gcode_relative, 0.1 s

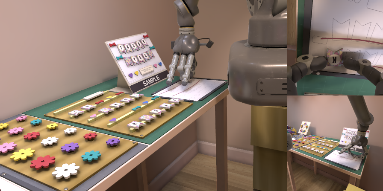R 337 -469 8, 2 8 -100, 19 98 9, 30, tips 0 -28 158, 30 122 160, 0 25 160, -30 122 160. Camera 151 700 321, 29 -91 -30, -96 -28 -9

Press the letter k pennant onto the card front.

G91 G1 X1.1 Y7.2 Z1.6 A0.9 B-0.1 C0.0 S29.6
